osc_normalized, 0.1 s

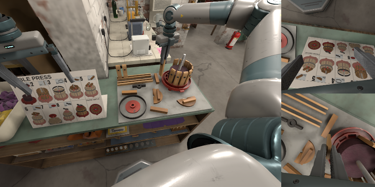R 616 -443 212, 1 0 -100, 2 -100 0, 11. L 519 143 334, 0 0 -100, 0 100 0, 128. Base. Camera 125 -35 610, 58 -28 -76, -44 -90 0

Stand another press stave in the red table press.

[-0.047, -0.053, -0.017, -0.003, 0.015, -0.097, 1.00, 0.000, -0.002, 0.000, 0.000, 0.000, 0.000, -1.00, 0.000, 0.000, 0.000]
